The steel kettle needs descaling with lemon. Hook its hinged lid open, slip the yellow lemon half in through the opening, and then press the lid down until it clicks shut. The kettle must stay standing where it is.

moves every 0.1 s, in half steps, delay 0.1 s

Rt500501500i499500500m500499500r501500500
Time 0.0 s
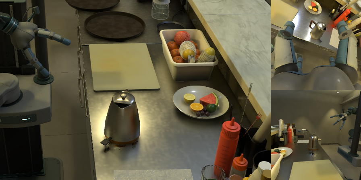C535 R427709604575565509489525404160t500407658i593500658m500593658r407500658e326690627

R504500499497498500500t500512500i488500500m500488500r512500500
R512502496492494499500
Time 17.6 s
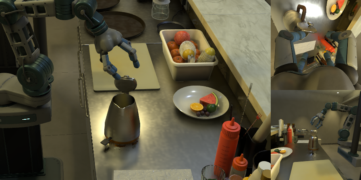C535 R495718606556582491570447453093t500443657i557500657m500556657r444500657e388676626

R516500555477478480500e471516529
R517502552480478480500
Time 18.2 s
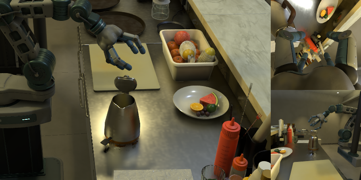C535 R501719622575565489564425484093t500444657i557500657m500556657r444500657e380680632

R519532496492492493500
R512520496
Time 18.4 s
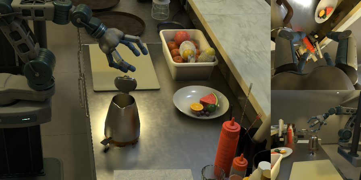C535 R504724622578561490560421491093t500444657i557500657m500556657r444500657e381680632

hold
hold
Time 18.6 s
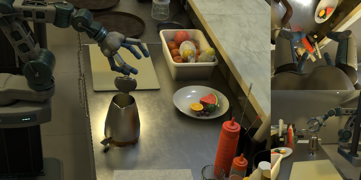C535 R505725622579560490560420493093t500444657i557500657m500556657r444500657e382679632

hold
R496500485
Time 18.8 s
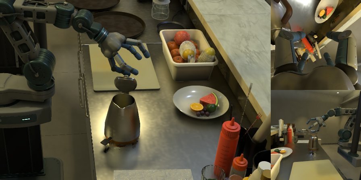C535 R505725622579561490560420493093t500444657i557500657m500556657r444500657e382679632

R496500471
R495496464
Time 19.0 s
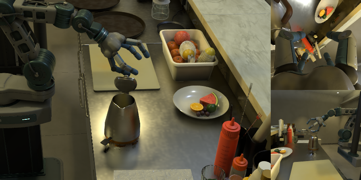C535 R505725621579561490560420492093t500444657i557500657m500556657r444500657e382679631

R497492465
R495494464
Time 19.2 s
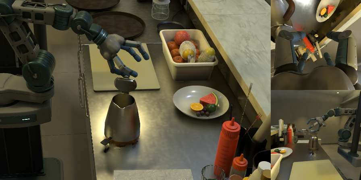C535 R504725616579561490560420492093t500444657i557500657m500556657r444500657e381679630

R493498458
R494502455
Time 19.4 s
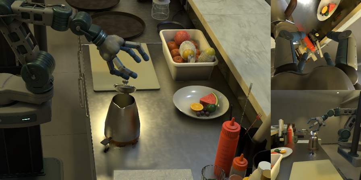C535 R504724612579561490560420492093t500444657i557500657m500556657r444500657e381679629

R494508455
R495514459
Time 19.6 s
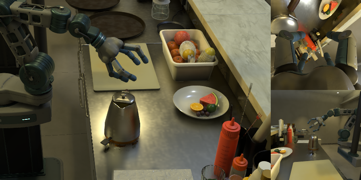C535 R503725609579561490560420492093t500444657i557500657m500556657r444500657e381679629

R494518462
R496520468
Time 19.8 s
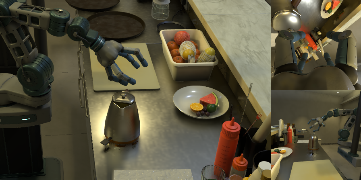C535 R503726604579561490560420492093t500444657i557500657m500556657r444500657e382679627

R495522474
R496524481
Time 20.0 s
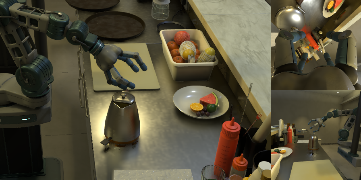C535 R502728601579561490560420492093t500444657i557500657m500556657r444500657e382678626

R496526485
R497526492
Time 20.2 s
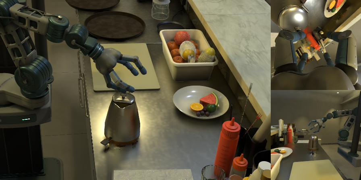C535 R502731599579561490560420492093t500444657i557500657m500556657r444500657e383678626

R495528496
R494530499
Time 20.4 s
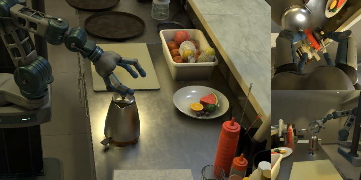C535 R502733598579560490560420492089t500448657i557500657m500556657r444500657e383677625

R497530500t500492501
R500528500t500488502
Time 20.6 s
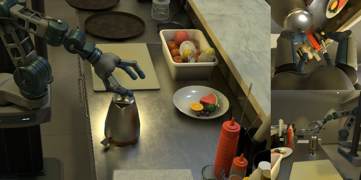C535 R501734598579560490560420492084t500453656i557500657m500556657r444500657e383678625

R502526499t500483502
Rt500479503
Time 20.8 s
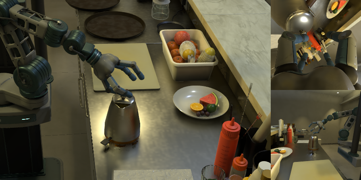C535 R500735598579560490560420493079t500457655i557500657m500556657r444500657e383678625

R504524499t500476503
Rt500473503
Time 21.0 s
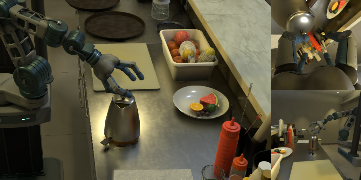C535 R500735598579560490560420493079t500458655i557500657m500556657r444500657e383678625

Rt500470502
Rt500468502
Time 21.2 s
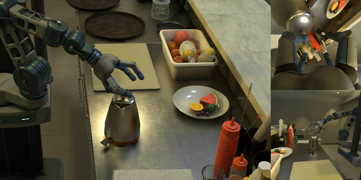C535 R500735598579560490560420493080t500457656i557500657m500556657r444500657e383678625

Rt500466501
Rt500464501
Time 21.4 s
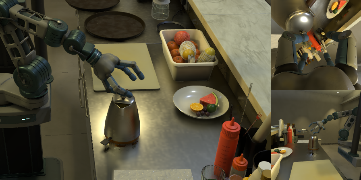C535 R500735598579560490560420493081t500456656i557500657m500556657r444500657e383678625

Rt500462500
Rt500460499
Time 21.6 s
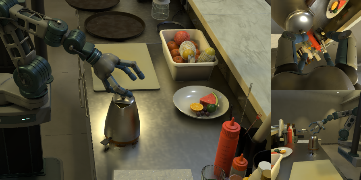C535 R500735598579560490560420493082t500455656i557500657m500556657r444500657e383678625

Rt500459498
Rt500459497
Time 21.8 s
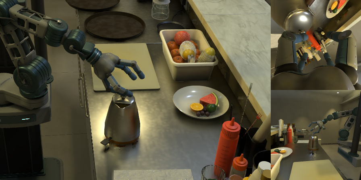C535 R501734598579560490560420493084t500453657i557500657m500556657r444500657e383678625

R502520499t500458497
R506500498t500458496
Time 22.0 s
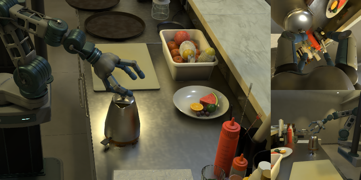C535 R501734598579560490559420493085t500452657i557500657m500556657r444500657e383678625

R497474500t500460496
R480446503
